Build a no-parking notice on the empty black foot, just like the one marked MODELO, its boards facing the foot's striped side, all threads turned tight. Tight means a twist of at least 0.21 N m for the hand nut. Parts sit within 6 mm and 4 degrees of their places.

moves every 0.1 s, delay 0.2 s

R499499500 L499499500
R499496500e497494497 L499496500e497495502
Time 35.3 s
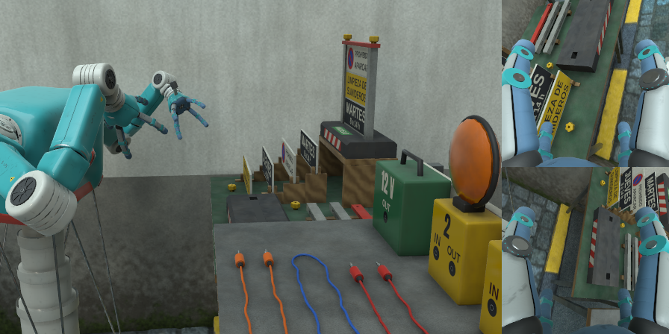C515 R435560574522562576596502471126t500427623i572500623m500572623r428500623e410577484 L451579714551557435437473427126t500573623i573500623m500427623r427500623e374601751

R499489500e492481492 L499489500e493484504
R499480500e489469491 L499481500e491474505
R499474500e489464492 L499474500e491468505
R499473500e491464494 L499472500e493467505
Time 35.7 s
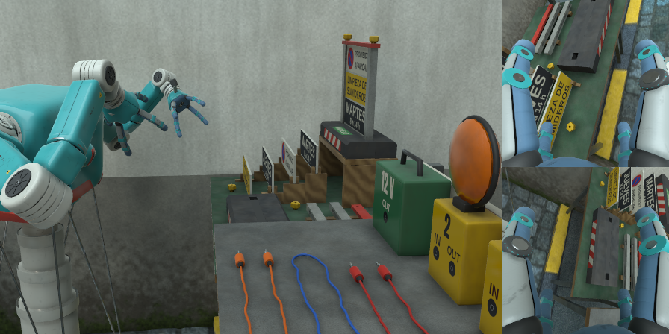C515 R434555574522562576596502471126t500427623i572500623m500572623r428500623e407569482 L451574714551557435437473427126t500573623i573500623m500427623r427500623e372595752

R500473500e492467495 L500473500e494469504
R500475499e493469496 L500476500e495471503
R500480500e492473496 L500480500e494475502
R500487500e492479495 L499487500e493481500
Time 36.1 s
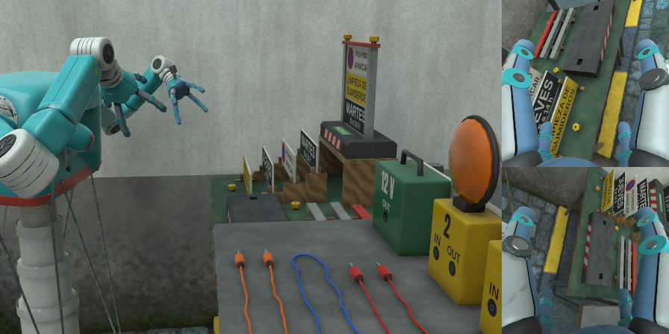C515 R434544574521562576596502471126t500427623i572500623m500572623r428500623e404554479 L451563714551557435437473427126t500573623i573500623m500427623r427500623e370581754

R500495500e494490496 Le495491500
L500499500
hold
hold
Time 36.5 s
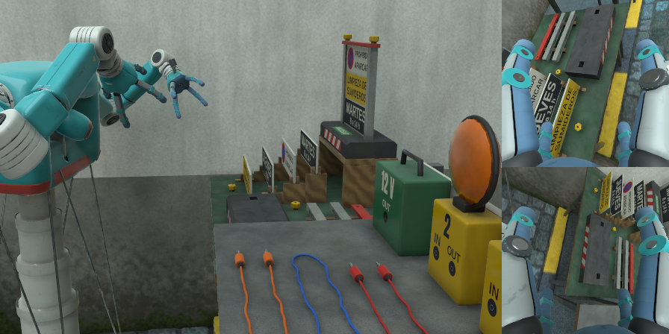C515 R435542574521562576596502472126t500427623i572500623m500572623r428500623e402548478 L451561714551557435437473427126t500573623i573500623m500427623r427500623e368576754

hold
B500500499
B502500494
B504500486
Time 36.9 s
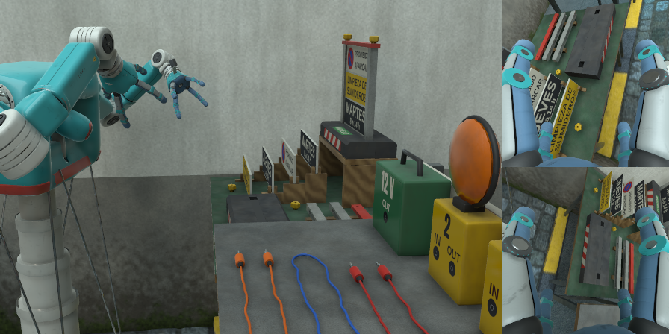C515 R435541574521562576596502471126t500427623i572500623m500572623r428500623e402548478 L451560714551557435437473427126t500573623i573500623m500427623r427500623e368576754

B506500475
B509499466
R499499499500501500500 B511498460
L502499499 B513497453
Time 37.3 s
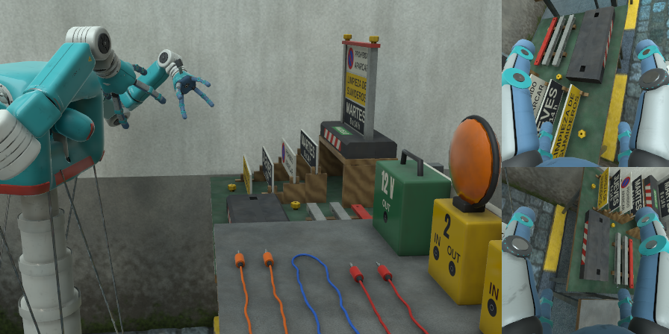C515 R434541571525562575594502467126t500427623i572500623m500572623r428500623e399548477 L457560709548557433434473430126t500573623i573500623m500427623r427500623e375576754

B516497447
L500499499 B518495444
B519494441
B520493439
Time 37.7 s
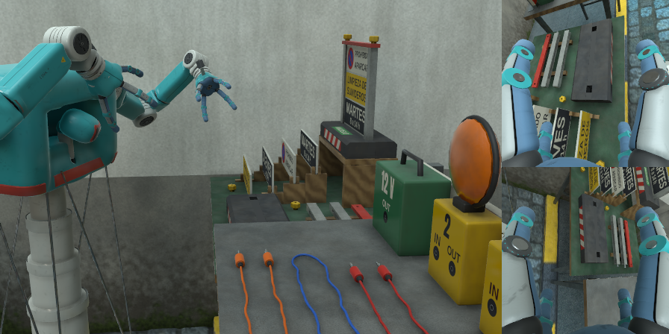C515 R433541556539562568586502449126t500427623i572500623m500572623r428500623e378548470 L481560688535557425422473444126t500573623i573500623m500427623r427500623e410576747

B522491440
R500499499 B523489441
B524488438
L500499500 B525486436
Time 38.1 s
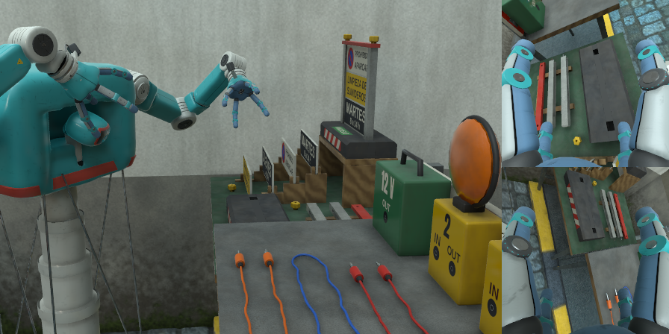C515 R427541539554562558572502431126t500427623i572500623m500572623r428500623e354548468 L504560656516557419411473463126t500573623i573500623m500427623r427500623e449576730

B526484436
B526484436
B525483438
B524481441
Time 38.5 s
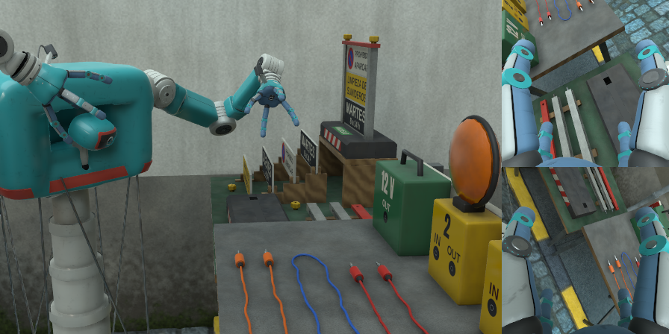C515 R419541523565562545556502417126t500427623i572500623m500572623r428500623e336548469 L520560622499557418405473483126t500573623i573500623m500427623r427500623e477576710

B523479444
B522478447
B520476452
B518475458
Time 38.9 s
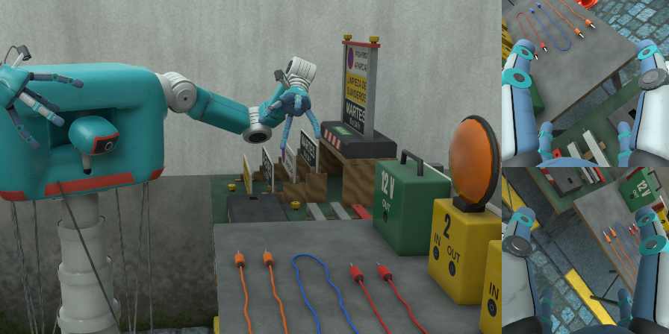C515 R408541509573562529535502406126t500427623i572500623m500572623r428500623e314548476 L528560582480557420404473505126t500573623i573500623m500427623r427500623e507576677

B515473464
B513472471
B511470479
L500499501 B508469486
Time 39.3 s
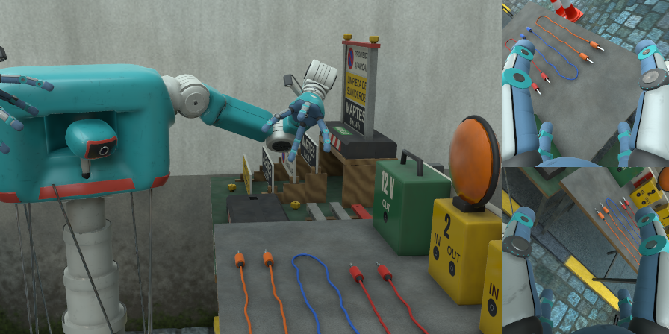C515 R397541500577562515518502402126t500427623i572500623m500572623r428500623e298548484 L529560550466557425406473522126t500573623i573500623m500427623r427500623e526576646

B505468494
R500499501 L500498502 B502467503
B499466512
B492466514
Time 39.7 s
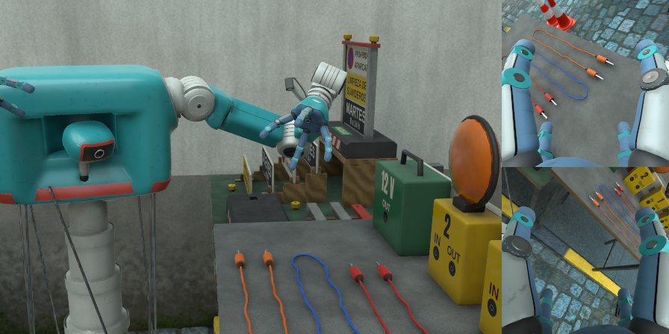C515 R392541495578562508509502400126t500427623i572500623m500572623r428500623e291548490 L528560533459557429409473531126t500573623i573500623m500427623r427500623e534576626

L499498503 B478466511
B461470490
L498498503 B450472482
B445473485
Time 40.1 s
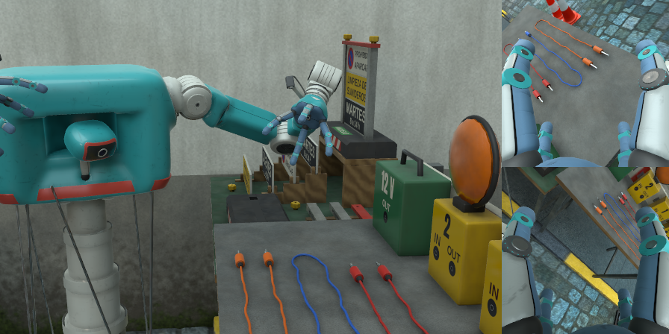C515 R396542501577562515517502401126t500427623i572500623m500572623r428500623e294548489 L528561550465557426407473524126t500573623i573500623m500427623r427500623e527576643

B445474487
B453475486
B466476484
B481476481
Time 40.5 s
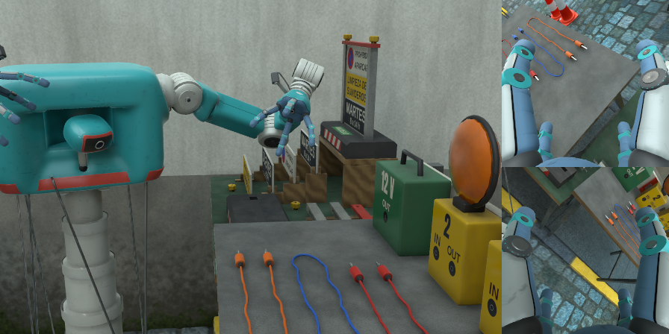C515 R389541522577562516519502402126t500427623i572500623m500572623r428500623e289548506 L521560573467557425406474522126t500573623i573500623m500427623r427500623e518576664

hold
hold
hold
hold
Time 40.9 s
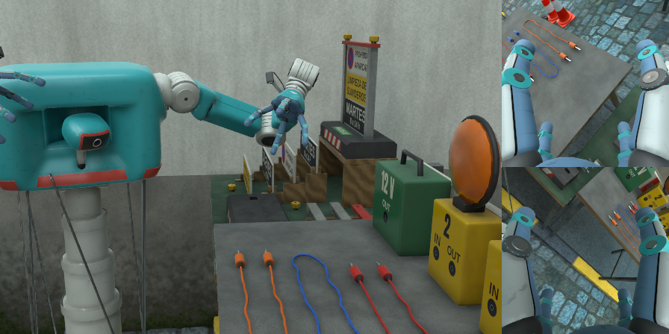C515 R386542523577562514516502401126t500427623i572500623m500572623r428500623e285548512 L519561570464557426407473524126t500573623i573500623m500427623r427500623e519576663

hold
hold
hold
R500498502
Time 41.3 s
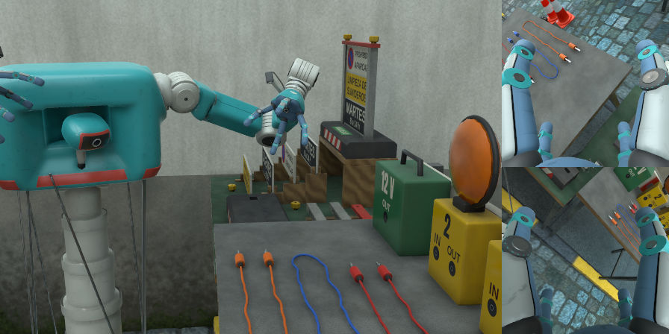C515 R386542524577562513515502401126t500427623i572500623m500572623r428500623e285548512 L519560570464557426407473525126t500573623i573500623m500427623r427500623e519576663

hold
L500500501t500496500i496500500m500504500r504500500 B500500500
L502503504502499502500t500488500i488500500m500512500r512500500
L506508508506497504500t500488500i488500500m500512500r512500500
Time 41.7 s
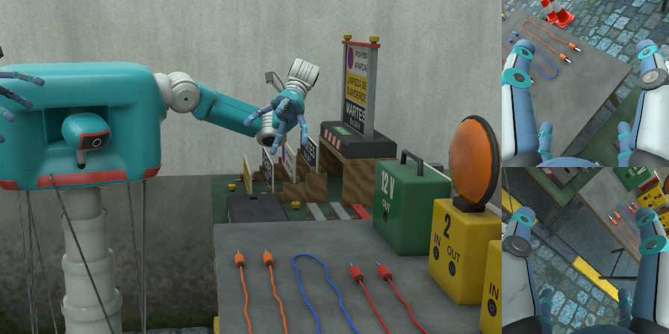C515 R386541524578562513515502401126t500427623i572500623m500572623r428500623e285548511 L519560571464557426407473525126t500572623i572500623m500428623r428500623e519576663

R498498503 L509514518511494505500t500490500i489500500m500511500r511500500
L512520525516492506500t500494500i489500500m500511500r511500500
L518528528523490506500t500495500i489500500m500511500r511500500
L522533531527488506500t500495500i489500500m500511500r511500500
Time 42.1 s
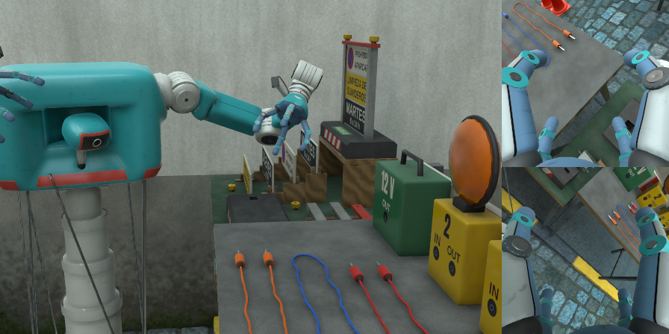C515 R385541524578562513515502401126t500427623i572500623m500572623r428500623e285548512 L523567578465565433408463512102t500558624i557500624m500443624r443500624e517574668

L522534535529487504500t500494500i496500500m500504500r504500500
L522534536529486502500t500493500i496500500m500504500r504500500
L523534535529485500500t500492500i496500500m500504500r504500500
L523535534528485499500t500499500i493500500m500507500r507500500
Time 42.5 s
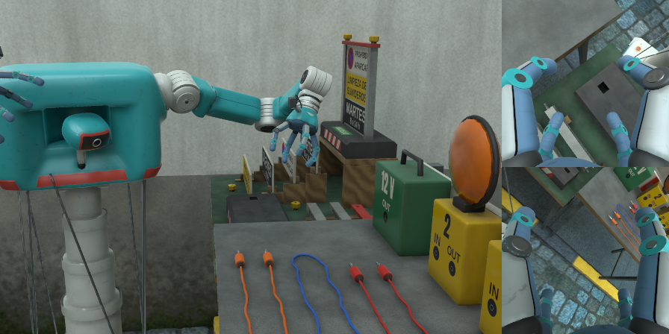C515 R385541524578562513515502401126t500427623i572500623m500572623r428500623e284548512 L532583592471586459411459478086t500551624i548500624m500452624r452500624e517565674

L522535534528485497500t500490499i478500496m500522496r522500496
R500499501 L521535533527485495500t500498500i499500500m500501500r500500499
L522536533527485493500t500490498i491500498m500509498r509500498
L521537532526486492500t500502500i510500501m500490501r490500501
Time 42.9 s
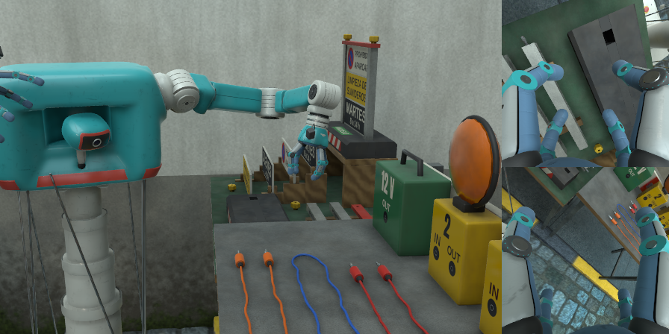C515 R385541524578562513515502401126t500427623i572500623m500572623r428500623e284548512 L542599608480598492419479445064t500543623i535500622m500465622r465500622e519556675

L520538531525488490500
L518538530523490490500
R500499500 L514535526519493491500
L510531521514496493500
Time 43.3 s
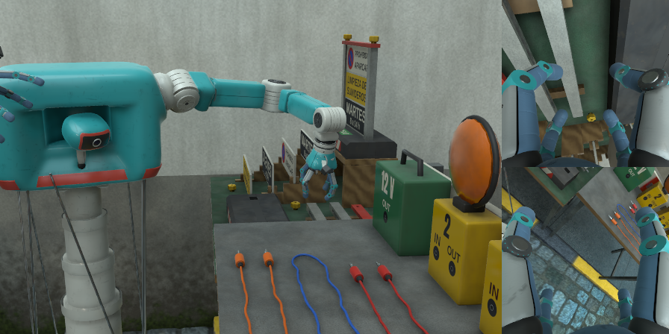C515 R385541524578562513515502401126t500427623i572500623m500572623r428500623e285548512 L550614620490597523430509429072t500544623i542500623m500458623r458500623e521552672

L507523515509498495500
L503514509504500498500
L500506504501500499500
hold
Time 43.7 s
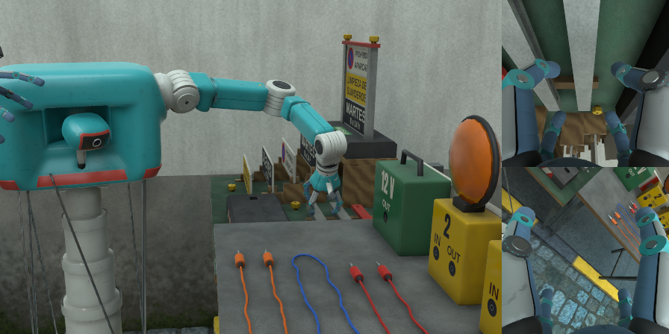C515 R386541524577562513515502401126t500427623i572500623m500572623r428500623e285548512 L555626629496591540436529429075t500545623i544500623m500456623r456500623e523553668

L500499501500500500500
hold
hold
L500501501
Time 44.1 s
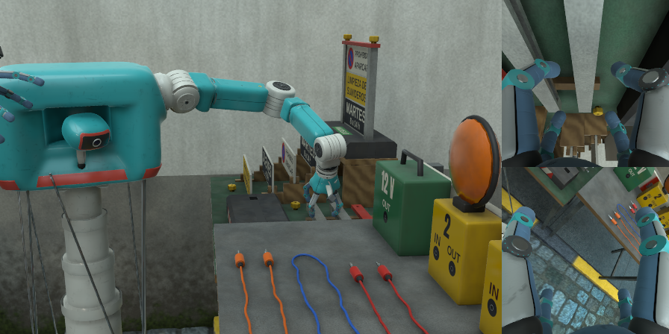C515 R386541524578562513515502401126t500427623i572500623m500572623r428500623e285548512 L555627630497591541436529429076t500545623i544500623m500456623r456500623e523554668

L500503502
L500507504
L500510506
L500513508500500501500
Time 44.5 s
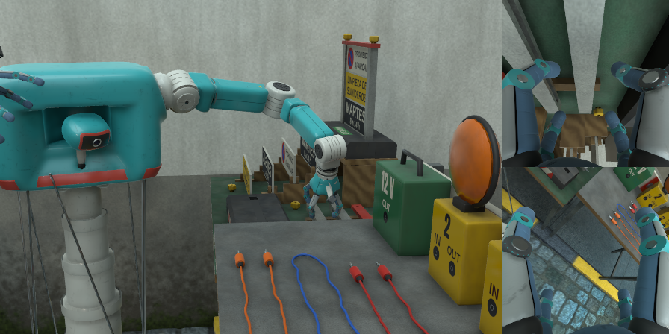C515 R386541524578562513515502401126t500427623i572500623m500572623r428500623e285548512 L555628630497591541436529429076t500545623i544500623m500456623r456500623e523554668

L500515510t500496500i496500500m500504500r504500500
L499516509t500495500i495500500m500505500r505500500
L499515508t500495500i495500500m500505500r505500500
L499511505t500498500i499500500m500501500r502500500
